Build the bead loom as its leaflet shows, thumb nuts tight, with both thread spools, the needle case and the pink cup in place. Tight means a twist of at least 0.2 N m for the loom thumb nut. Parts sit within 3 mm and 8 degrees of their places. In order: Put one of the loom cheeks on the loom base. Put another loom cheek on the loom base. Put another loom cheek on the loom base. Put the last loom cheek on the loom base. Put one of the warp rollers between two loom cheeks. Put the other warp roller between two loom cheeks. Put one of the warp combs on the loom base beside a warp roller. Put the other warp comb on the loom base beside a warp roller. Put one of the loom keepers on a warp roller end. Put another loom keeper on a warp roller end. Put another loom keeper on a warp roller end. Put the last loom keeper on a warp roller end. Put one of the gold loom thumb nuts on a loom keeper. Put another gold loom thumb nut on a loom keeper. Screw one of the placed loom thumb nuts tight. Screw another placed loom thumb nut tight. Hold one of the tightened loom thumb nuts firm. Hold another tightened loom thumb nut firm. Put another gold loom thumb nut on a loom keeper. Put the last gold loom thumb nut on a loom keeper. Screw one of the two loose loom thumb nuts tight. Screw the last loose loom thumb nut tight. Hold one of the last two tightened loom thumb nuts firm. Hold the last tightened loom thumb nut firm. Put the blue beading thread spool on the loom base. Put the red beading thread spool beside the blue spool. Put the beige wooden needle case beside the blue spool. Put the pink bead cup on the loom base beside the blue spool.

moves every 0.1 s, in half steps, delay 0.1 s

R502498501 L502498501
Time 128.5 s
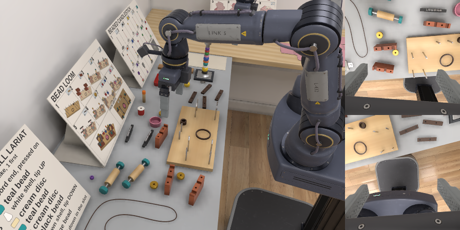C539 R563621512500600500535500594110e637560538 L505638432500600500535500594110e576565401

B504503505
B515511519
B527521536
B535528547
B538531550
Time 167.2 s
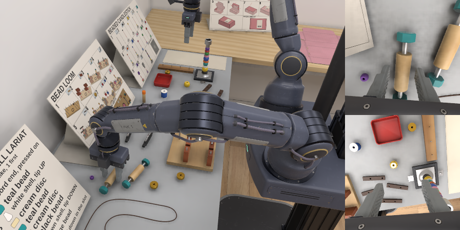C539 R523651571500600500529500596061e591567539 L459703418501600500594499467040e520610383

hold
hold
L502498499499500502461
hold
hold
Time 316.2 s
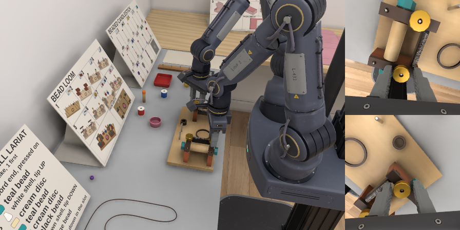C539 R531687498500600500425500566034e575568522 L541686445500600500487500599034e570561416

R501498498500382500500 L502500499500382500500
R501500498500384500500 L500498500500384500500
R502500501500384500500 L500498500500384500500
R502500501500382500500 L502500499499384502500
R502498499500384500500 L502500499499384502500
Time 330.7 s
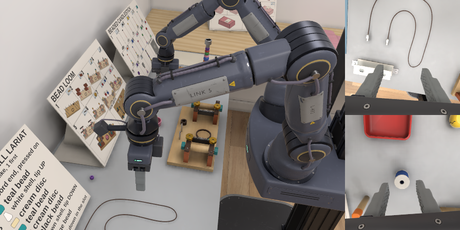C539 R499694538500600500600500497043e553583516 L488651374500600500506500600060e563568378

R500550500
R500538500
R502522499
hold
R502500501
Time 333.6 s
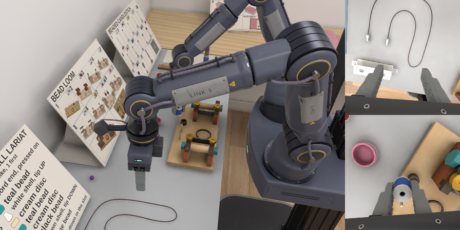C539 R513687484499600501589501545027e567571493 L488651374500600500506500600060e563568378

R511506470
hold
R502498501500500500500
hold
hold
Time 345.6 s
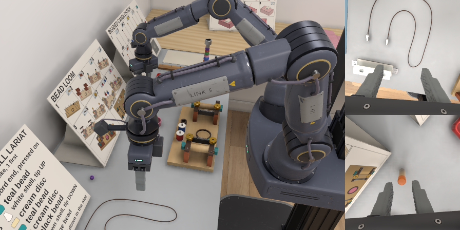C539 R477687528500600499581500558030e546591516 L488651374500600500506500600060e563568378

hold
R500522500
R501546498
R501554498
R502540501
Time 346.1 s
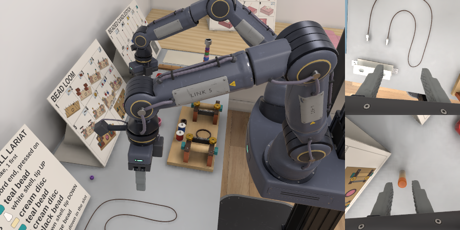C539 R477691527500600500582500558030e544594516 L488651374500600500506500600060e563568378

R502520501
R502508501
hold
hold
R502500501502500501470
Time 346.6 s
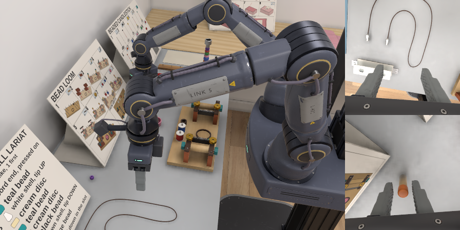C539 R477697527500600500582500558030e542596516 L488651374500600500506500600060e563568378

hold
R502498501500500500500
hold
hold
hold
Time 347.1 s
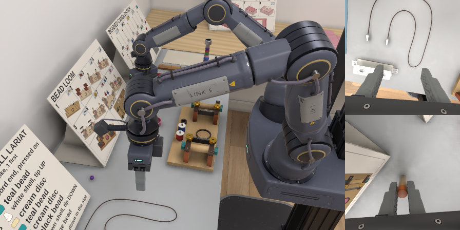C539 R477697527500600500582500558015e542596516 L488651374500600500506500600060e563568378

hold
hold
R510476494500494500500
R521456483500486500500
R547456457500466500500
R571472431500446500500
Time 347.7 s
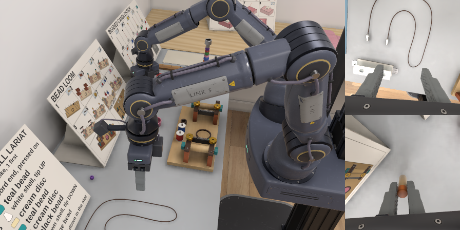C539 R479692525500600500577500564014e545593515 L488651374500600500506500600060e563568378

R588482415500432500500
R592484410500428500500
R594484410501426498500
R596484411501426498500
R591486413500430500500
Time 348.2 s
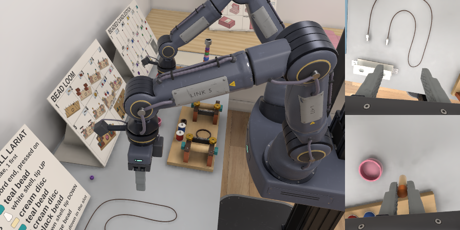C539 R502687503500600500526500596014e558577512 L488651374500600500506500600060e563568378

R585488418498436499500
R565498439499452498500
R539508463501470498500
R517508484500486500500
hold
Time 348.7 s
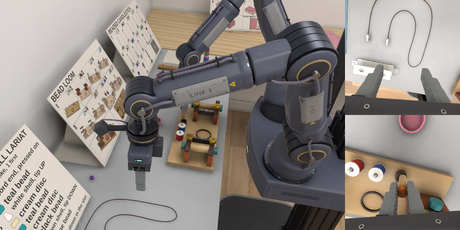C539 R518687487500600500483500598014e567570509 L488651374500600500506500600060e563568378

hold
hold
hold
R502500501
R504504501
R504506501
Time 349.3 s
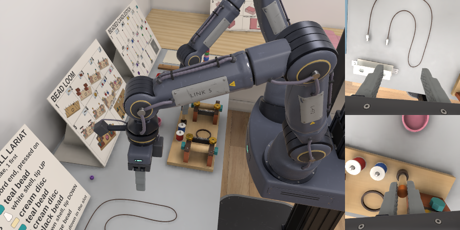C539 R518687487500600500482500598014e567570509 L488651374500600500506500600060e563568378

R503508503
R501510502
R502512501
R502512501
R502512501
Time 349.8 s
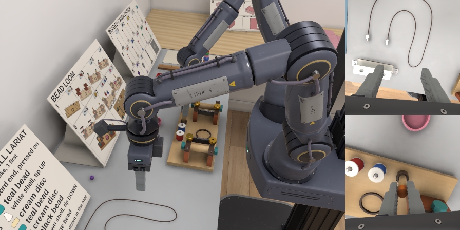C539 R518690487500600500482500598014e565571508 L488651374500600500506500600060e563568378

R502510501
R502510501
R504510501
hold
R501502502
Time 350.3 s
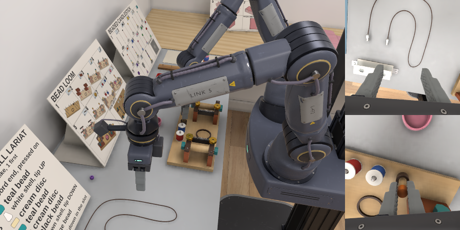C539 R519693487500600500482500598014e563573507 L488651374500600500506500600060e563568378

R502498501
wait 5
R501500502500500500510
hold
hold
hold
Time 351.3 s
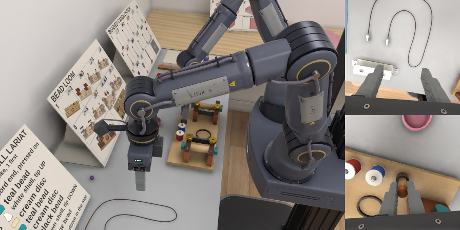C539 R519693487500600500482500598014e563573507 L488651374500600500506500600060e563568378

hold
hold
R499488502
R491470502500498500500
R470468504500492500539
R433492510500486500500
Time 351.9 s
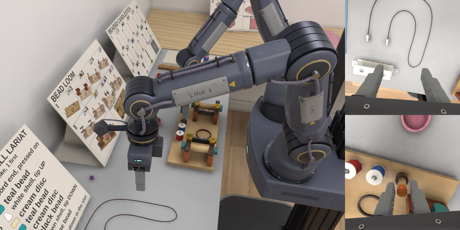C539 R518690487500600500482500598024e565572508 L488651374500600500506500600060e563568378

R406520515500482500500
R396536516500480500500
R411536512499482502500
R437526509499486502500
R463514506499490502500
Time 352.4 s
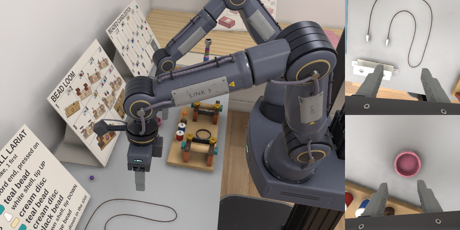C539 R496694490500600500467500595054e551583509 L488651374500600500506500600060e563568378

R484506504
hold
hold
hold
R502516501
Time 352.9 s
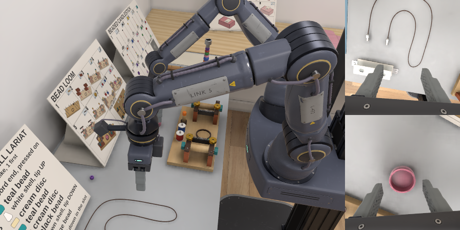C539 R491696491500600500463500593063e548587510 L488651374500600500506500600060e563568378

R502534501
R502540501
R501528502
R501516502
R502506501
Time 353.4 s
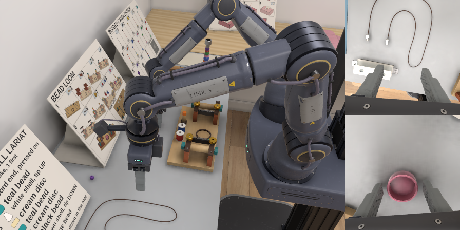C539 R491704491500600500463500593063e545591509 L488651374500600500506500600060e563568378

hold
R502500501
R502500501500500500460
R502498501500500500460
R502498501500500500460
R502498501500500500460
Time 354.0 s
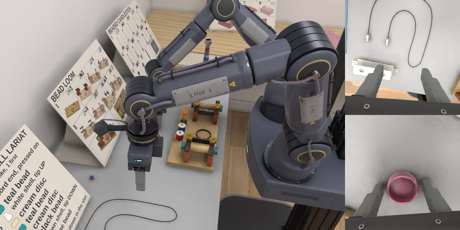C539 R491704490500600500463500593062e545591509 L488651374500600500506500600060e563568378

R501498502500500500490
R501498502500500500490
R502498501500500500490
hold
R502500501
hold
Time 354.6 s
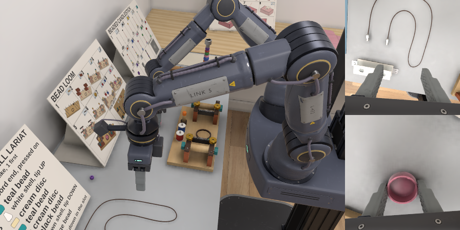C539 R491704490500600500463500593047e545591509 L488651374500600500506500600060e563568378

hold
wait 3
R504472501
R504442501
R507404498
R518390495
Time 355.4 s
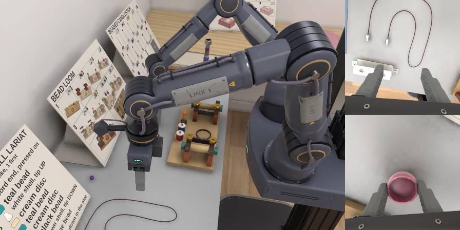C539 R491697490500600500463500593047e547588509 L488651374500600500506500600060e563568378

R552406479
R587446464
R611482454500498500500
R618502450500496500500
R622512449
